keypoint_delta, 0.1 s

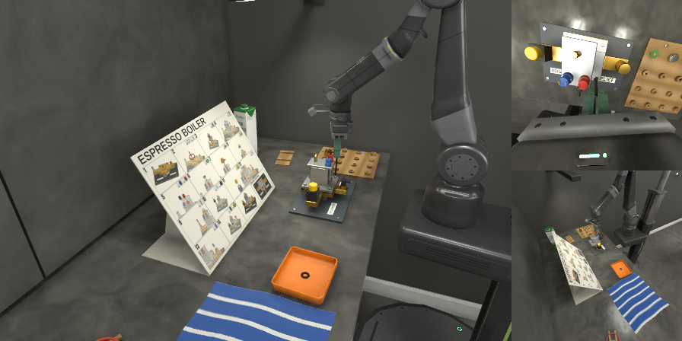R 253 509 1074, 0 100 0, 14 0 99, 4. Base. Camera 664, -2 46 89, 100 4 0

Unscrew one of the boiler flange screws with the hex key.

R500497500507501505494501496 B500500500
